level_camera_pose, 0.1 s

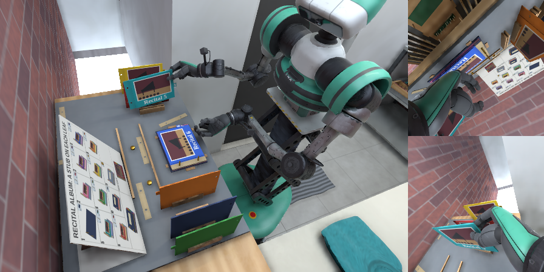R -83 664 928, -81 43 -40, -43 3 90, 0, tips 15 41 124, 23 54 125, 7 54 125, -10 42 57, -22 42 51. L 65 727 711, -80 -51 -32, 47 -86 19, 25, tips 15 -27 124, 24 -67 125, 6 -67 125, -10 -40 66, -21 -39 60. Base. Camera 868, 8 74 67, 99 -11 0
R479666482419543460457503590000t500500500i500500500m500500500r500500500l500500500 L516682428420449468547414519025t500500500i500500500m500500500r500500500l500500500 B500500500

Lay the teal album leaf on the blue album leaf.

R480662473433544441440514579000t503523489i498487494m499489495r500499500l501499501
